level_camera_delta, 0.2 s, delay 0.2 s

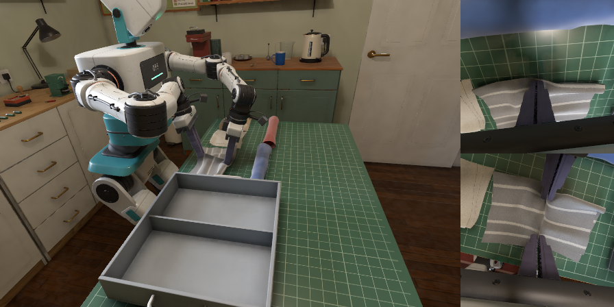R -136 467 823, 25 97 -3, -11 0 -99, 4. L -35 492 802, -25 97 4, -15 0 -99, 2. Base. Camera 508, -3 50 87, 100 5 0

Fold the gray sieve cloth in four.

R500499500500500500501 L500498500500500500502 B500500500
